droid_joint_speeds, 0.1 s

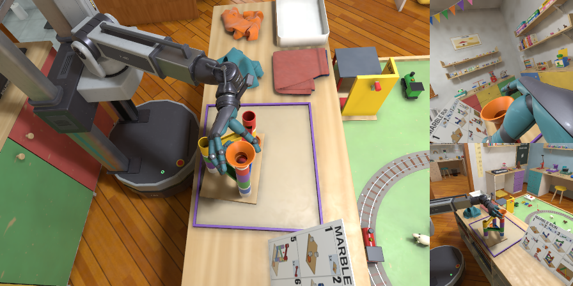R joints 32 97 113 -76 -63 140, 573 -535 1046, 49 -77 -41, -74 -62 27, 93, tips 15 -7 122, 24 104 119, 6 103 123, -8 31 77, -18 32 68. Torso joints 515. Base. Camera 607 -832 1662, -13 48 -87, 99 3 -14

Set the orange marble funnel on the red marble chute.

[0.00, 0.00, 0.000, 0.00, 0.00, 0.00, 0.00, 0.000, 0.000, 0.000, 0.000, 0.000, 0.000, 0.000, 0.000, 0.000, 0.000, 0.000, 0.000, 0.000, 0.000, 0.000, 0.000, 0.000, 0.000, 0.00]
